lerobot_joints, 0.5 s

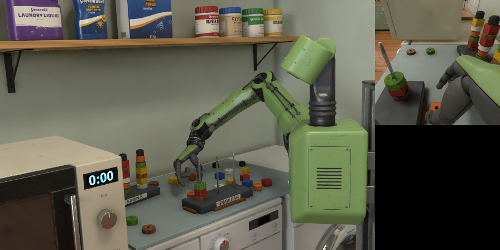R joints -31 122 97 49 123, 450 -296 76, -31 45 -84, 82 57 0, 30, tips 15 15 124, 15 78 125, 7 44 74, -10 40 66. Torso joints 551. Base. Camera 175 1058 508, 20 -97 -17, -98 -19 -5
{"j1.pos": -31.4, "j2.pos": 122.1, "j3.pos": 97.2, "j4.pos": 48.6, "j5.pos": 123.3, "grip.pos": 31, "thumb_x.pos": 14.6, "thumb_y.pos": 15.4, "thumb_z.pos": 124.2, "index_x.pos": 14.7, "index_y.pos": 77.6, "index_z.pos": 125.2, "middle_x.pos": 6.5, "middle_y.pos": 43.5, "middle_z.pos": 74.2, "ring_x.pos": -10.0, "ring_y.pos": 40.5, "ring_z.pos": 65.6, "t1.pos": 550.8, "forward.pos": 0.0, "left.pos": 0.0, "turn_left.pos": 0.0}

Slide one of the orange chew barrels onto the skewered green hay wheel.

{"j1.pos": -32.6, "j2.pos": 121.9, "j3.pos": 96.4, "j4.pos": 47.0, "j5.pos": 122.7, "grip.pos": 31, "thumb_x.pos": 14.7, "thumb_y.pos": 15.1, "thumb_z.pos": 124.2, "index_x.pos": 14.8, "index_y.pos": 77.7, "index_z.pos": 125.2, "middle_x.pos": 6.5, "middle_y.pos": 43.5, "middle_z.pos": 74.5, "ring_x.pos": -10.0, "ring_y.pos": 40.2, "ring_z.pos": 65.4, "t1.pos": 550.8, "forward.pos": 0.0, "left.pos": 0.0, "turn_left.pos": 0.0}
